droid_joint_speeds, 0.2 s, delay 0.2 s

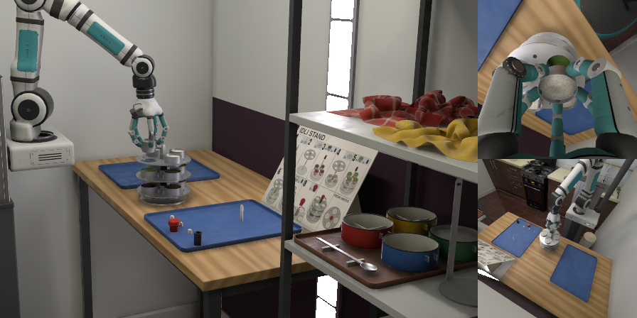R joints 23 -4 132 2 49 -107, 406 -137 215, 6 1 -100, 13 99 2, 51, tips 0 -33 146, 32 -10 146, 20 28 146, -20 28 146, -32 -10 146. Torso joints 724. Base. Camera -348 -2233 707, 45 86 -24, 89 -46 2

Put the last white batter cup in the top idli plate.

[0.00, 0.16, 0.07, 0.01, -0.24, -0.02, 0.77, 0.000, 0.000, 0.000, 0.000, 0.000, 0.000, 0.000, 0.000, 0.000, 0.000, 0.000, 0.000, 0.000, 0.000, 0.000, 0.000, 0.000, 0.000, 0.00]
